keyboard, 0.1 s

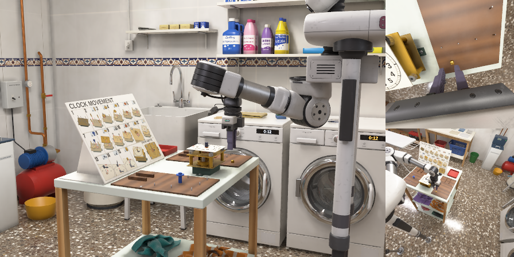R 150 334 1667, -1 100 1, 41 -1 91, 24. Base. Camera 403, 0 16 99, 100 0 0

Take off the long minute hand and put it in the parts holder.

> a15 r15 s16
